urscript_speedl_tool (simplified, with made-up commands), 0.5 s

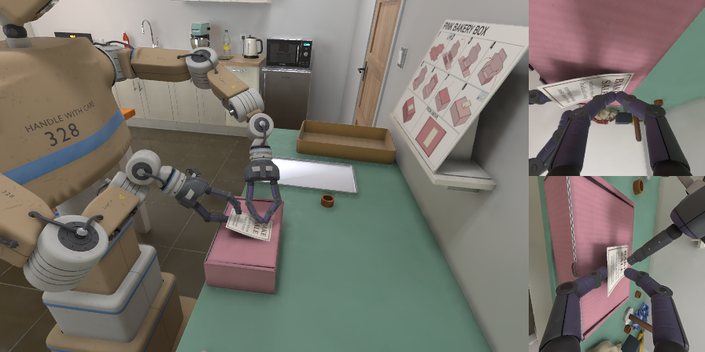R -70 450 552, 79 61 7, 61 -79 -10, 21, tips 0 -20 146, 0 18 147. L 10 462 556, 7 79 -61, 99 0 11, 0, tips 0 6 146, 0 -7 147. Base. Camera 573, 1 52 86, 100 -2 0

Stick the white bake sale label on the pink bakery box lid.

right: speedl(in_tool([0.000, -0.001, 0.006, 0.00, 0.00, 0.00]), a=5)
right: rq_move(213)
right: set_thumb([0.000, 0.000, 0.000])
right: set_index([0.000, 0.000, 0.000])
left: speedl(in_tool([0.013, -0.006, 0.018, 0.00, 0.00, 0.00]), a=5)
left: rq_move(255)
left: set_thumb([0.000, 0.000, 0.000])
left: set_index([0.000, 0.000, 0.000])
set_base([0.000, 0.000, 0.000])
